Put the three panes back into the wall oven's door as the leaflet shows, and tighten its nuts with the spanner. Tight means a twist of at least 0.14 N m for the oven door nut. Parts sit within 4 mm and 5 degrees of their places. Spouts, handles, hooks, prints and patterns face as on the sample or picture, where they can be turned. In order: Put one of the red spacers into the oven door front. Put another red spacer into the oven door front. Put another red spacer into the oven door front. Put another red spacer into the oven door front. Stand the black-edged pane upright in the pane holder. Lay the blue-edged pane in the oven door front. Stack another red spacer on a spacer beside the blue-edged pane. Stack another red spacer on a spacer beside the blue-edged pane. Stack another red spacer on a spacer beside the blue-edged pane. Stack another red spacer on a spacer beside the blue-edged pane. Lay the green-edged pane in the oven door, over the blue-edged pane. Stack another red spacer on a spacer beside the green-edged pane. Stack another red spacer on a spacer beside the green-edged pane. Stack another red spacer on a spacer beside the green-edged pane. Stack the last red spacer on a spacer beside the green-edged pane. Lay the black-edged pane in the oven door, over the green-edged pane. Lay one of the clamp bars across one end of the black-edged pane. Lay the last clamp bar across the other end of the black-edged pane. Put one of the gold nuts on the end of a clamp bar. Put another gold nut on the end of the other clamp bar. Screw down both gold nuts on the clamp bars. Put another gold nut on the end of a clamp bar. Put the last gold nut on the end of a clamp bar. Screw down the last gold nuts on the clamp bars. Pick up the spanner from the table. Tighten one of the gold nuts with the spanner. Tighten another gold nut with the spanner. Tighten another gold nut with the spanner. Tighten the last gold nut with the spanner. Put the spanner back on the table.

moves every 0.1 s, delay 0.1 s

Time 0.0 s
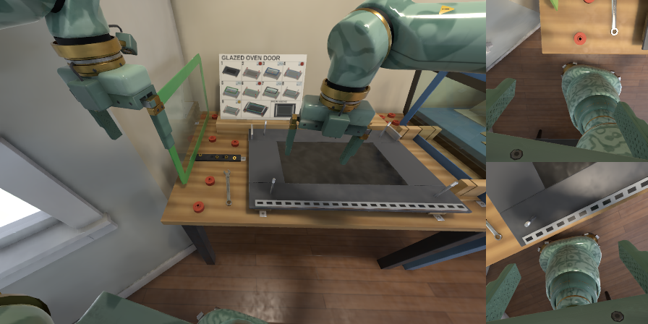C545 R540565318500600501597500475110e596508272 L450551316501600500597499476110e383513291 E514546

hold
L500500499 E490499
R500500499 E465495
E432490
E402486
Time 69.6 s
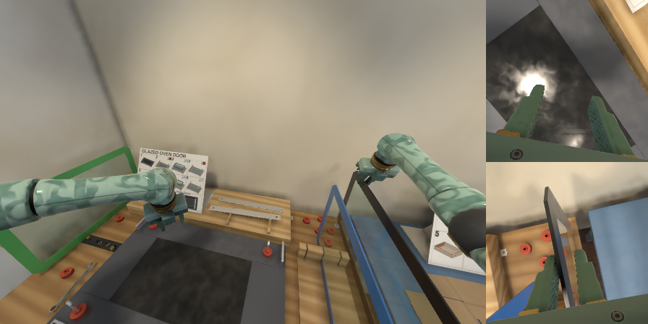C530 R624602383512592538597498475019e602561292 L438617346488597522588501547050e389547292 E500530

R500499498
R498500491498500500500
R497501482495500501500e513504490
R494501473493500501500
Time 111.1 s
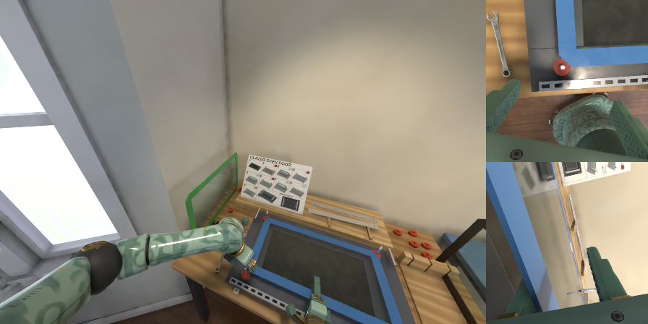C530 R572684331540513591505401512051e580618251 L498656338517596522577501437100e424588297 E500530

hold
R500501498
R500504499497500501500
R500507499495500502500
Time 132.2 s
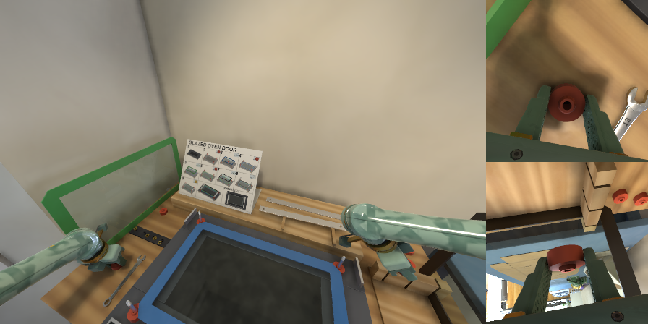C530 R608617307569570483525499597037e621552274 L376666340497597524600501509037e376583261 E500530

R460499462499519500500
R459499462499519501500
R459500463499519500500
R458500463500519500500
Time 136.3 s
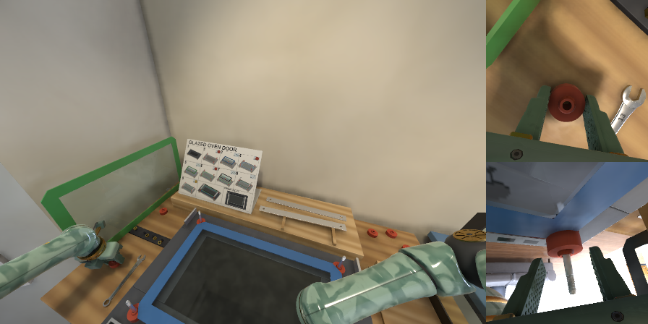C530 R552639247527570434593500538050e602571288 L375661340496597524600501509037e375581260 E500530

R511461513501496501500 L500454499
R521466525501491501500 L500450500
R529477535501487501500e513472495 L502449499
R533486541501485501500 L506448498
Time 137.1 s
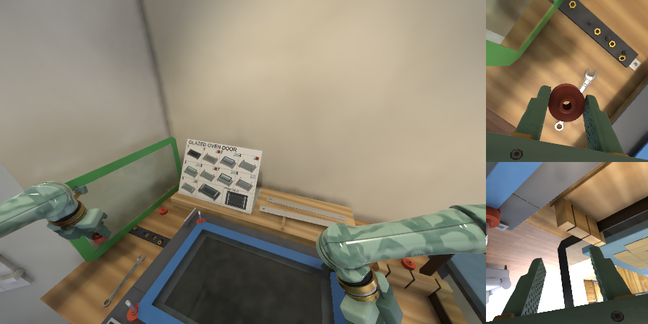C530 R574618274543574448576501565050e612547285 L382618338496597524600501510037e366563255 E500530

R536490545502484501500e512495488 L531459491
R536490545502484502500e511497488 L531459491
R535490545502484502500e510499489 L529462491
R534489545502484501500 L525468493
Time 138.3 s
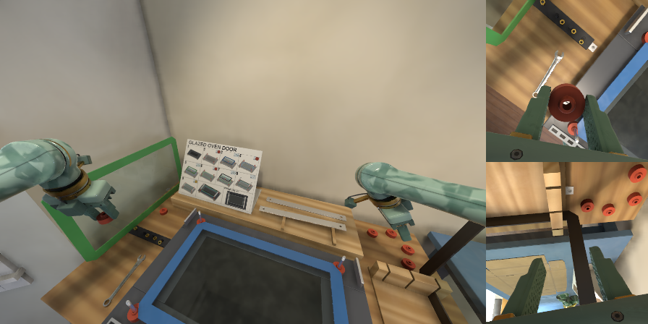C530 R619605332558581489516501599050e621550274 L403591333497597524600501510037e366556260 E500530

R534489544501484502500
R533490544501484502500
R533490545501484502500
R532490543501484502500
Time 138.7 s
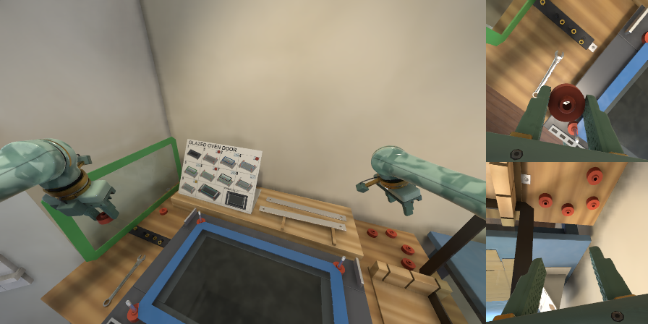C530 R634600351555583503493501600050e618553278 L403591333497597524600501510037e366556260 E500530

R530490541501485501500
R527491536501486501500
R520493527502489501500
R514495518502493500500
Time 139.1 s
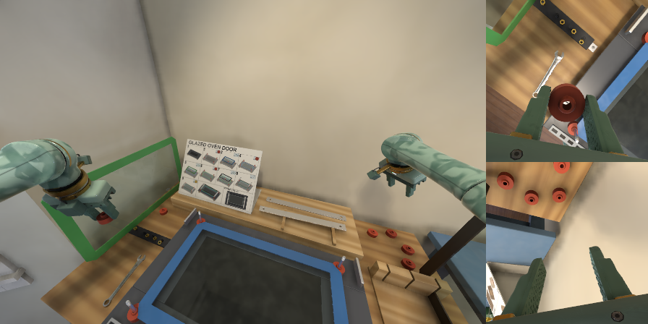C530 R647596368550585514473500596050e609552287 L403591332497597524600501510037e366556260 E500530

R508497509
hold
hold
hold
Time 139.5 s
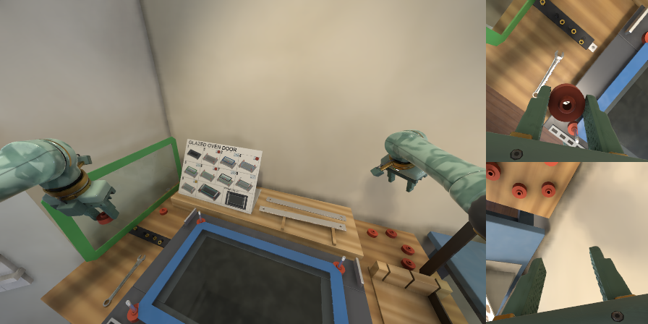C530 R649595371550585517469499595050e604550292 L403591333497597524600501510037e367556260 E500530

hold
hold
R500502500 L500502500
R500508500e500511501 L500507500e499504500
R499516500499500500500e503523501 L500514500e498510500
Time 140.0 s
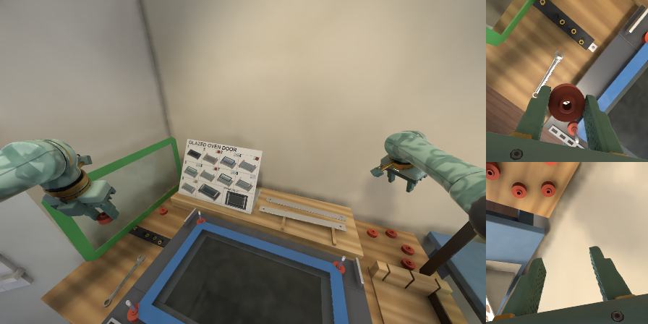C530 R649596371550585517469499595050e604551292 L403592333497597524600501510037e367556260 E500530

R500522500e506530500 L500521500e497517501
R500526501e507533500 L500526500e498521501
R501526500e507534500 L500526500e498521501
R501524499e507533499 L500523499499500499500e498521501
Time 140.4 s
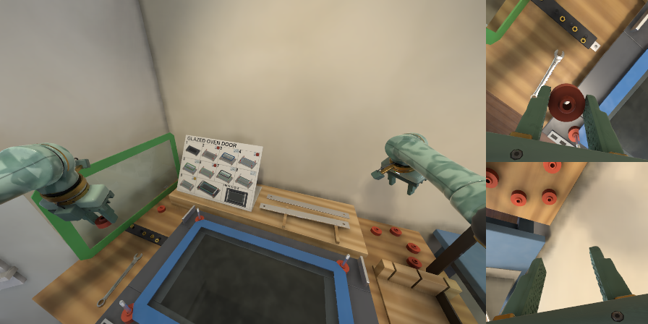C530 R649598369550585516469500595050e606555289 L403593330497597524600501510037e366555258 E500530

R500521499e507529499 L500520499e498519501
R500518500e506526500 L500518500500500500500e498518501
R500518499e506526500 L500518499e498518502
R500518500e506527500 L500518499e498518501
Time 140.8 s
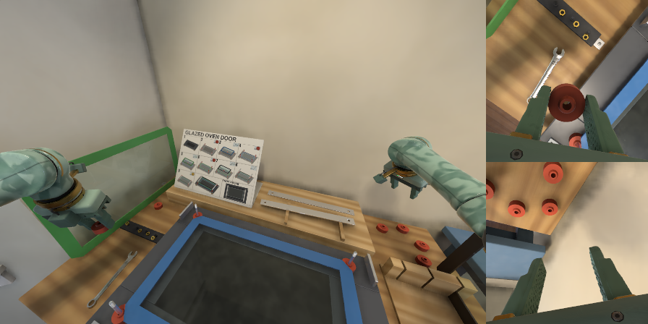C530 R649598365550585516469500595050e609559285 L403593326497597524600500510037e365554255 E500530

R500519499e506529500 L500519499e498519501
R500518499e505530500 L500519499e498519501
R500513499e505527501 L500514499e498517501
R500507499e504520501 L500507499e498513501
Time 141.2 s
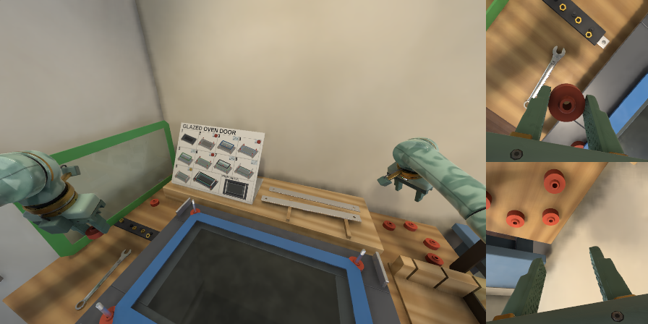C530 R649597361550585517469500595050e611562281 L403593322497597524600501510037e363553251 E500530

R500501499e500510500 L500501499501500500500
R500498499
hold
hold
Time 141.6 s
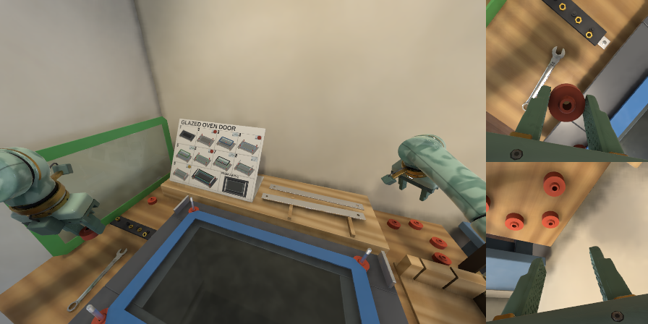C530 R649595359550585517469500595050e612564279 L403590320497597525600500510037e363552249 E500530

hold
R501509499
R501518498501500500500
R501531498
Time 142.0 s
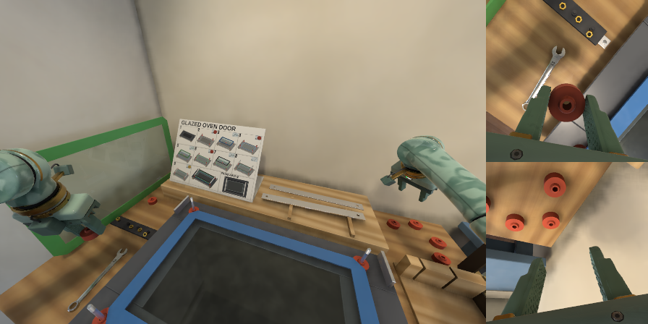C530 R649596359550585516469500595050e612564279 L403590320497597525600500510037e363552249 E500530

R501541497
R501545497500500501500
R501544498
R500533499
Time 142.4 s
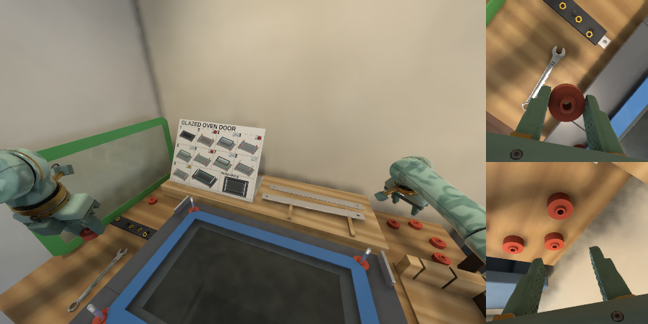C530 R650613358550585517469499595050e612571277 L403590320497597525600500510037e363552249 E500530

R499520499
R500509499
hold
hold
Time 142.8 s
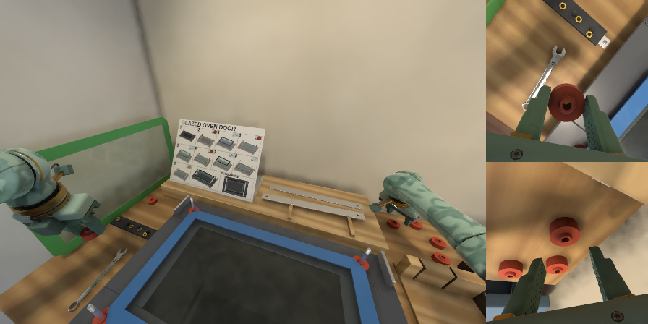C530 R650624358550585517469499595050e610574277 L403590320497597525600500510037e363552249 E500530

hold
R501506501
R502513502
R502517502
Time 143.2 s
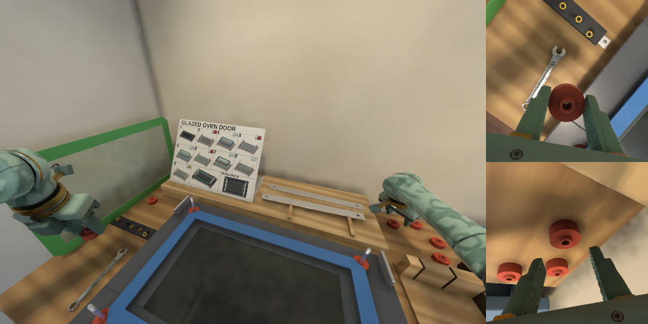C530 R650626358549585517469499595050e609574277 L403590320497597525600500510037e363552249 E500530

R502517501
R501515500
R500512500
R500507499
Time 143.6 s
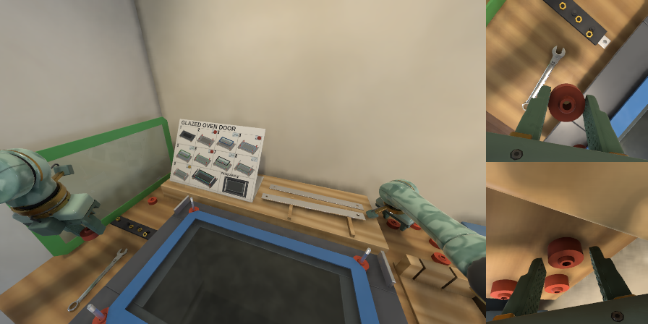C530 R651633359549585517469499595050e606575280 L403590320497597525600500510037e363552249 E500530

hold
hold
R500499500500500500495
hold
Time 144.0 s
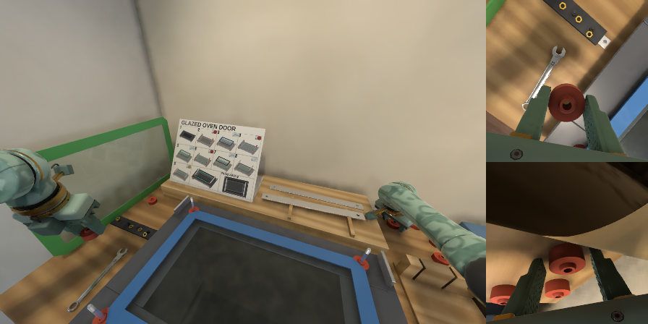C530 R651634358549585517469499595048e605576280 L403590320497597525600500510037e363552249 E500530

R500500500500500500495
hold
R500499499500500500495
hold
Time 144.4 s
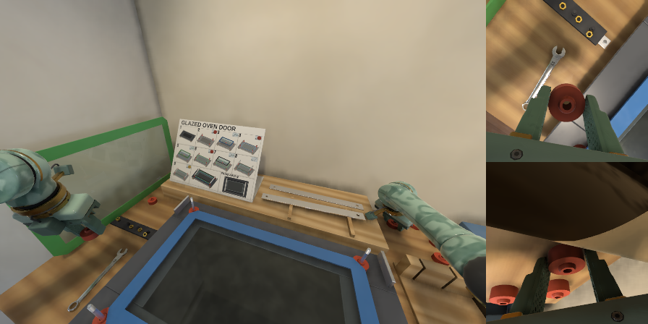C530 R651634359549585517469499595036e605576280 L403590320497597525600500510037e363552249 E500530

R500499499500500500495
R500500500
hold
hold
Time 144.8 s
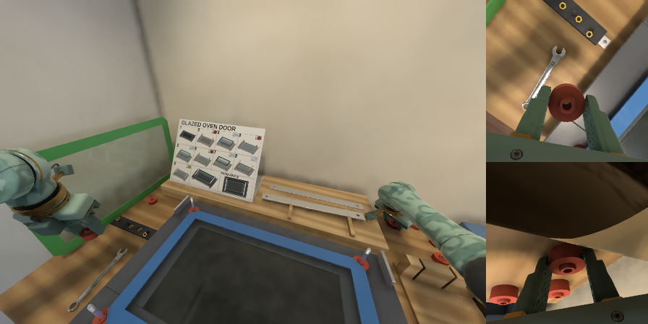C530 R651634359549585517469499595036e605576280 L403590320497597525600500510037e363552249 E500530

hold
R500491499
R499481499
R495471496500502499500
R488466492500505500500
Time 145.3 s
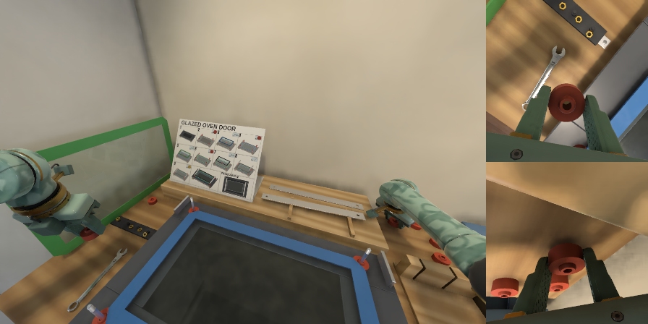C530 R651630358550585517469499595036e607575279 L403590320497597525600500510037e363552249 E500530

R475470484500511500500
R462478478499516500500
R457481474499517500500e499508496
R456481473499517500500e496507499
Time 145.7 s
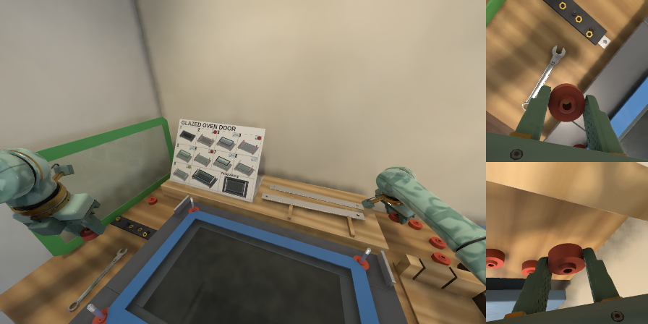C530 R640618352552585510483499599036e611577275 L403590320497597525600500510037e363552249 E500530

R457481473499518501500e493507503
R458482476499517501500e499493506
R458482479500516500500e510469508
R460483478499515500500e513453510
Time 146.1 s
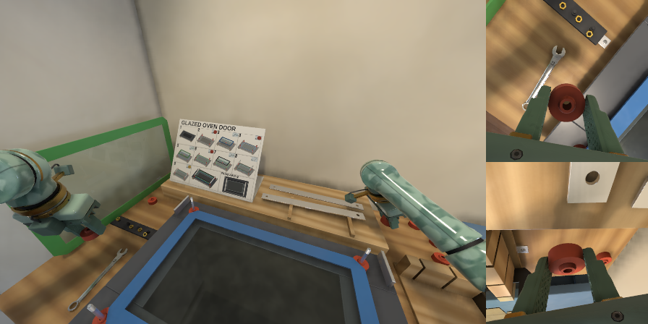C530 R620609341552585497509498600036e610577275 L403590320497597525600500510037e363552249 E500530

R460483475499516501500e509446512
R458482473499518501500e502442513
R456481472499519502500e494444514
R455480472499519501500e488447514
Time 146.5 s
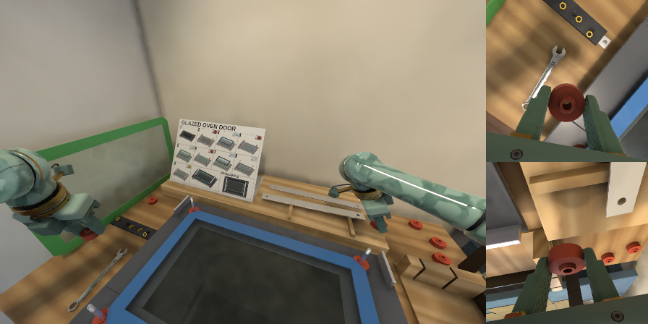C530 R602602332551585485531498595036e614555280 L403590320497597525600500510037e363552249 E500530

R458482474498517501500e484452512
R461483477499516501500e481455510
R469485481500514500500e483466507
R478489487500510500500e489481504
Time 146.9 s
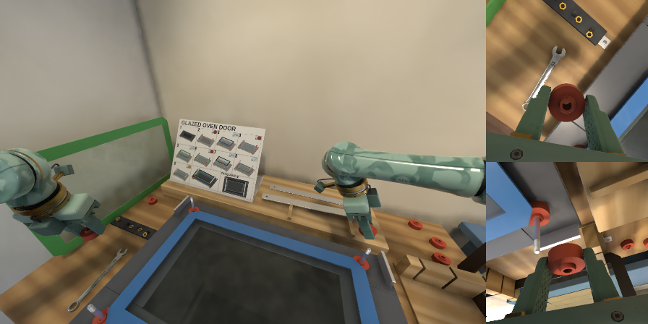C530 R583595321544585473554499584036e608534285 L403591320497597525600500510037e363552249 E500530

R487494493499505501500e493491503
R495498497499502501500
hold
hold
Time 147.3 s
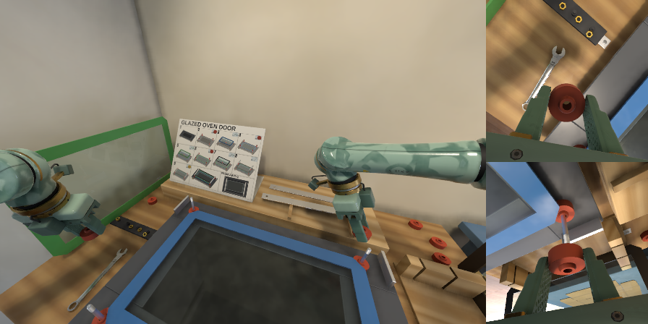C530 R576591317541585468562500579036e604528286 L403590320497597525600500510037e363552249 E500530

R501500499
R505504496
R509507492
R513510490
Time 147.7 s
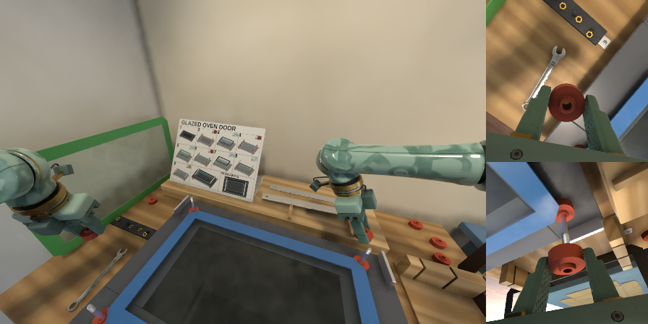C530 R578593316541585468562500579036e605529285 L403590320497597525600500510037e363552249 E500530

R513512490
R509512493
R504512496
R501511499
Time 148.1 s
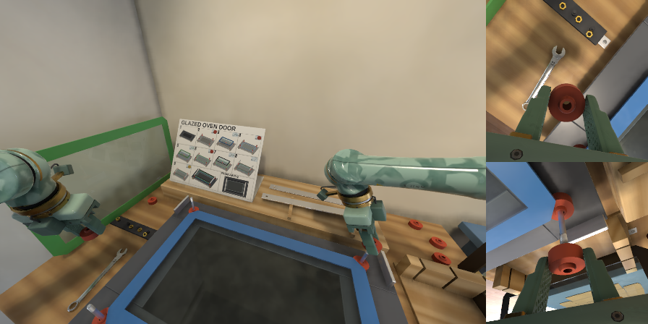C530 R582598313541585468562500579036e610532282 L403590320497597525600500510037e363552249 E500530

R500513499
R500517500
R500522500
R500523500
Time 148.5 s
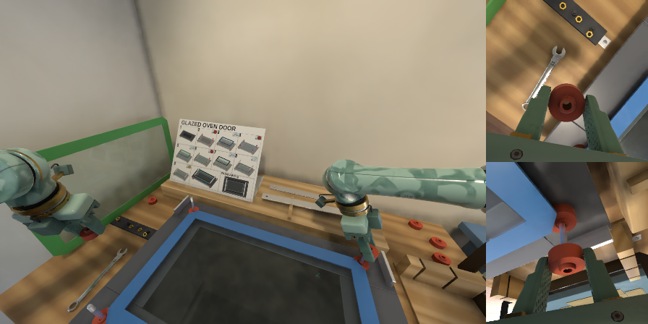C530 R582605313541585468562500579036e610537283 L403590320497597525600500510037e363552249 E500530

R500522499
R500516499
R500510500501500500514
hold
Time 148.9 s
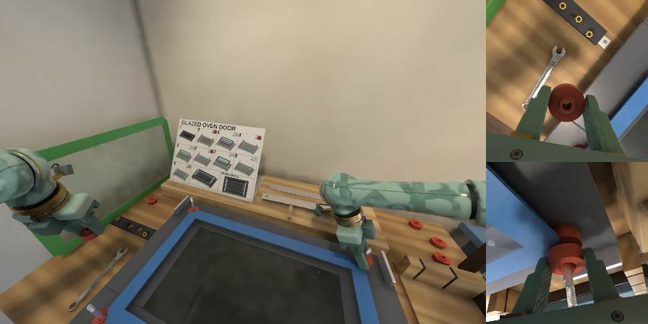C530 R582614313541585468562500579036e610543284 L403590320497597525600500510037e363552249 E500530

R500501499
hold
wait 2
R500491500
R500481500
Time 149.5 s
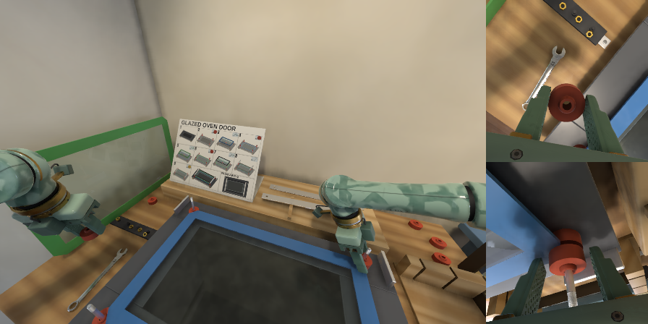C530 R582615313541586468562499579050e610544284 L403590320497597525600500510037e363552249 E500530

R500470499
R503463500499499500500
R516468508499495499500
R531481515499491497500
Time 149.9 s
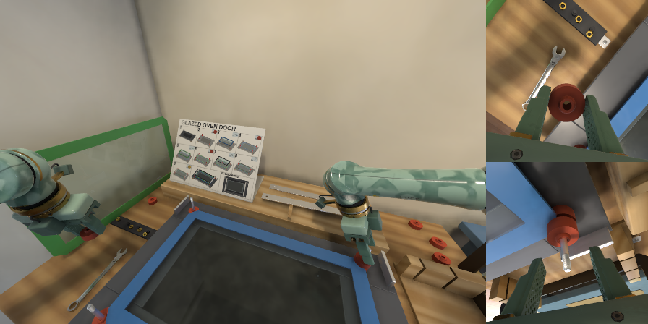C530 R583603313541586469561500579050e611535282 L403590320497597525600500510037e363552249 E500530

R542496520499487496500e511509491
R546506522498485496500e512522492
R548511523498485496500e512525491
R548512524499485496500
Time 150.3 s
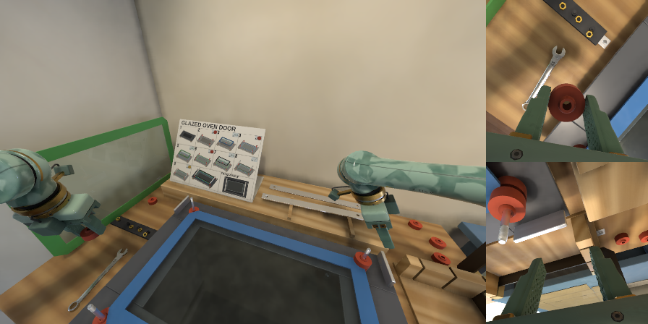C530 R599599321550583475546499589050e615538279 L403591320497597525600500510037e363552249 E500530

R547511524500484496500
R548511523500484496500
R548511523500485496500
R547511524500485495500
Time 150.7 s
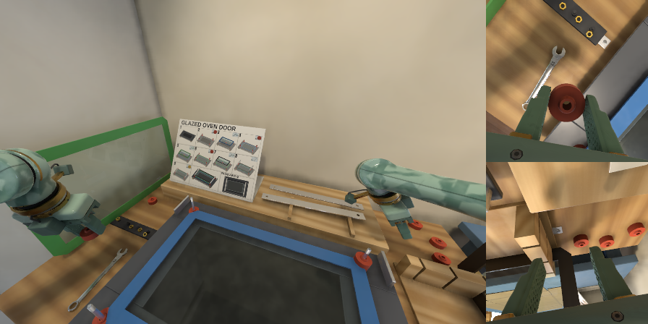C530 R621604331559580486525499597050e619549275 L403590320497597525600500510037e363552249 E500530

R547512525500484495500
R547512525501483496500
R546511524501484496500
R546510524501484495500
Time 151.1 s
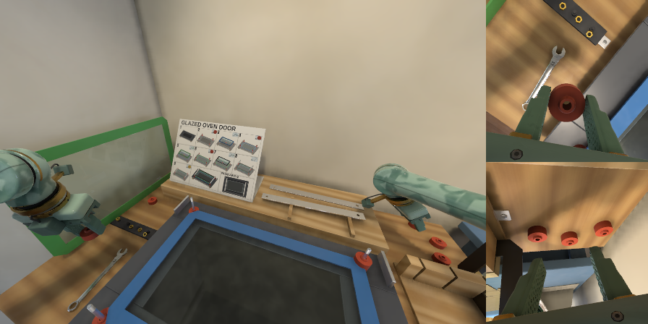C530 R642609342565576499502499600050e620555272 L403590320497597525600500510037e363552249 E500530

R545511525502484495500
R544512525502484496500
R538517521501486497500
R529521516501489497500
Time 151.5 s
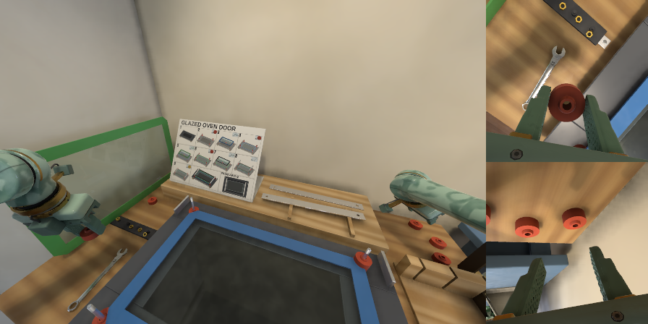C530 R662614352568572515479499598050e618559274 L403590320497597525600500510037e363552249 E500530

R517520510501493498500
R506516504501497499500
R501510501
hold
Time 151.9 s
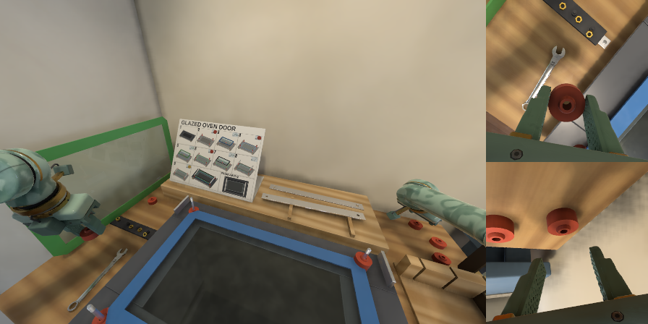C530 R671622356568570522469500595050e613564278 L403590320497597525600500510037e363552249 E500530

hold
hold
R502506500
R503513502
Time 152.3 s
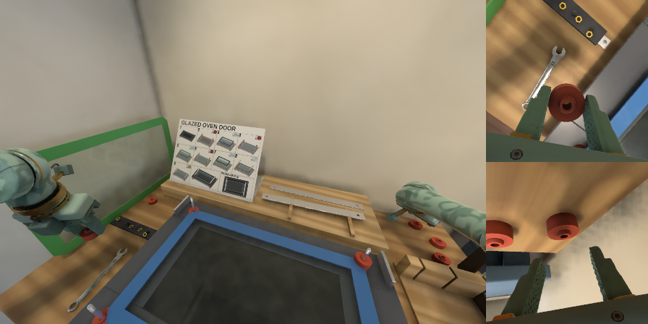C530 R671623357568570522469500595050e613564278 L403590320497597525600500510037e363552249 E500530

R503516502
R502516502
R501515501
R500512500
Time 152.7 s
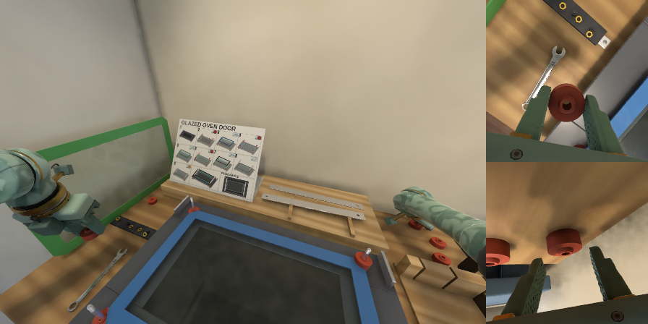C530 R672630357568570522469500595050e606569283 L403590320497597525600500510037e363552249 E500530

R500507499
hold
hold
R500499500500500500495
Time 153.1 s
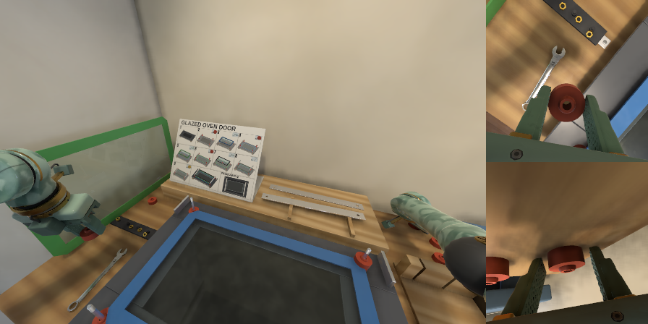C530 R672634357568570522469500595050e600572286 L403590320497597525600500510037e363552249 E500530

hold
R500499500500500500495
hold
R500499499500500500495
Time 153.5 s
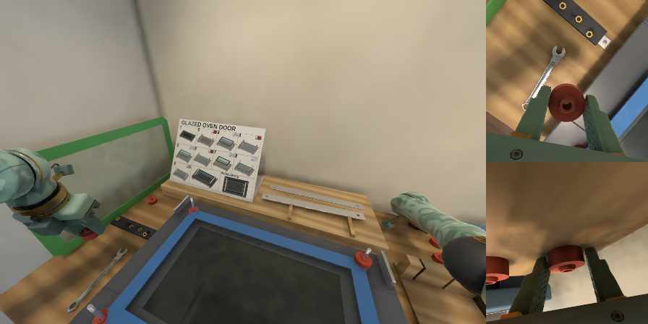C530 R672634357568570522469500595041e599572286 L403590320497597525600500510037e363552249 E500530

hold
R500499499500500500495
hold
R501499499500500500495
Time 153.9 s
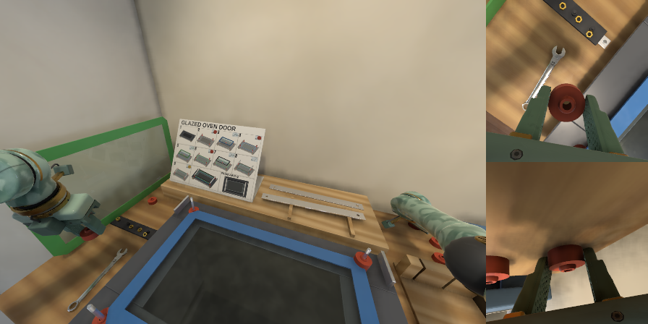C530 R672634357568570522469500595037e600571286 L403590320497597525600500510037e363552249 E500530

hold
R500500500
hold
hold
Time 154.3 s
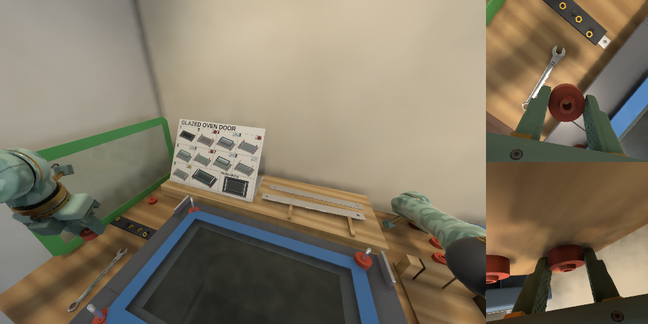C530 R672634357568570522469500595037e600572286 L403590320497597525600500510037e363552249 E500530

R500491500 L507499497500503500500
R500481500500500499500 L517499494500506500500
R501470499e530477483 L528498491500509500500
R500460499 L538499489500513500500
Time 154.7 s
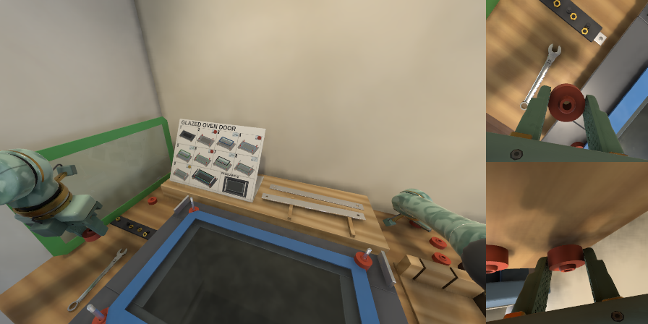C530 R672630358569569522469500595037e606569283 L406590319498597525600500505037e363552250 E500530

R500452499 L545499487500516500500
R499448499 L549499485500517500500
R493448499 L550498485499517500500
R485452500500499500500 L550498485499517500500
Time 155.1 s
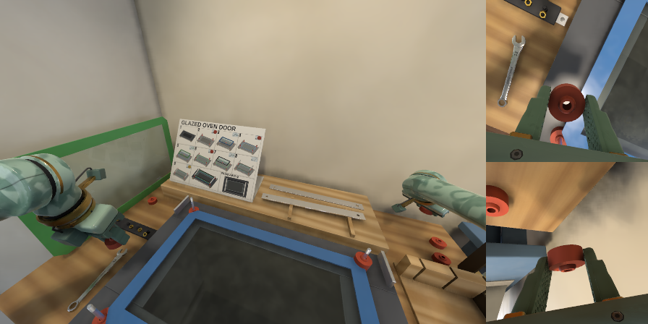C530 R672610357569569523469500595037e617557276 L425590314503597525598501483037e367555259 E500530

R471463500500498500500 L549499485500517499500
R458476499500497500500 L549499485500518499500
R451486500500497500500e503493497 L549498485500518500500e529507536
R449494501500497501500e499494502 L549498485500517500500e533506536
